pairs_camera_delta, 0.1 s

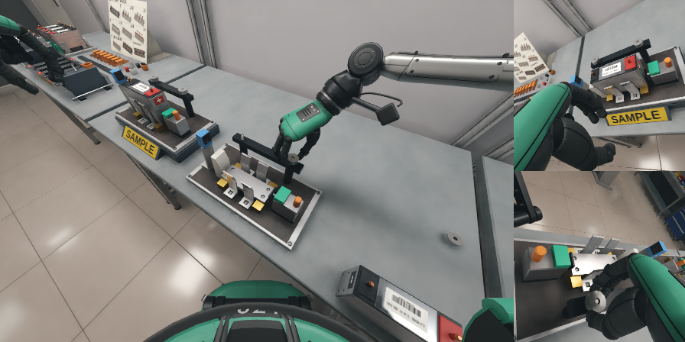R 89 -33 427, -2 61 80, -96 20 -18, 21, tips 14 27 124, 24 64 125, 6 63 125, -10 41 57, -22 41 52. L -436 -184 348, 0 62 79, -17 77 -61, 36, tips 15 -21 124, 24 -72 125, 7 -72 126, -10 -40 66, -22 -39 59. Base. Head 0 45. Camera 436, 0 -61 -79

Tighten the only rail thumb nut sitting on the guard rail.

R: position x=-1 y=+1 z=-1 rotation rx=+0.0 ry=+14.1 rz=+18.1 grip=-15 thumb thumb_x=+3 thumb_y=+14 thumb_z=-3 index index_x=-1 index_y=-8 index_z=-2 middle middle_x=+0 middle_y=-4 middle_z=-1 ring ring_x=+0 ring_y=+1 ring_z=-1 little little_x=+0 little_y=+0 little_z=+0 | L: position x=+0 y=+0 z=+0 grip=+1 thumb thumb_x=+0 thumb_y=+0 thumb_z=+0 index index_x=+0 index_y=+0 index_z=+0 middle middle_x=+0 middle_y=-1 middle_z=+0 ring ring_x=+0 ring_y=+0 ring_z=+0 little little_x=+1 little_y=+0 little_z=-1 | base forward=+0 left=+0 turn_left=+0.0
